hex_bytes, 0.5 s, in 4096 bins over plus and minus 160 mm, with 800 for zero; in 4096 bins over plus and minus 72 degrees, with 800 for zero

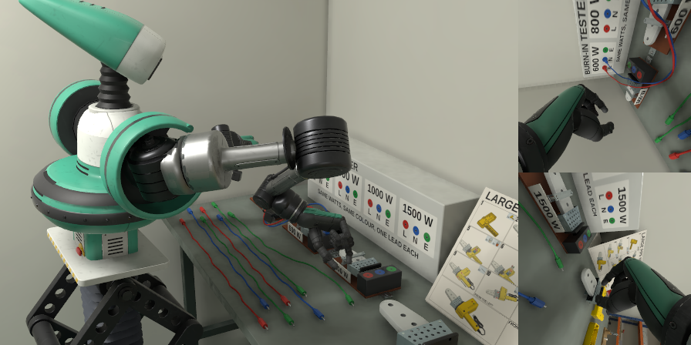R 170 624 1141, 33 72 -61, 91 -8 40, 11, tips 15 28 125, 15 65 125, 6 43 74, -10 40 66, -22 39 60. L -58 570 1652, -27 63 72, -93 3 -37, 11, tips 15 -29 124, 16 -66 125, 6 -44 74, -10 -40 66, -21 -39 60. Base. Camera 1559, -1 34 94, 100 2 0

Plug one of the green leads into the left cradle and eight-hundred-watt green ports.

7F87FE800800800800E428008008008008008008008008008008008008008008008008017FF800800800E2A80080080080080080080080080080080080080080080077093B886
